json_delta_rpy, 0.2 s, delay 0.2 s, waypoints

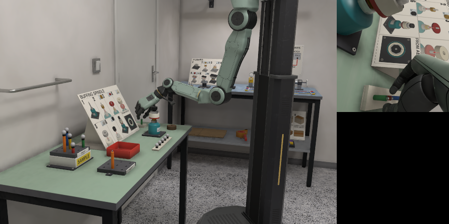R 531 -387 66, 25 -51 -82, 90 44 -1, 11, tips 19 35 148, 20 78 150, 8 52 90, -13 49 79. Base. Camera 831 1620 523, -22 -95 -21, -97 22 2

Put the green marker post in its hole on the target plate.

{"arm": {"position": {"x": -0.5, "y": -0.1, "z": -18.3}, "rotation": {"roll": -0.1, "pitch": -0.1, "yaw": 0.0}, "thumb": {"thumb_x": 0.1, "thumb_y": -0.2, "thumb_z": 0.0}, "index": {"index_x": -0.5, "index_y": 0.1, "index_z": -0.1}, "middle": {"middle_x": 0.0, "middle_y": 0.7, "middle_z": -0.9}, "ring": {"ring_x": 0.0, "ring_y": -0.1, "ring_z": -0.4}}}
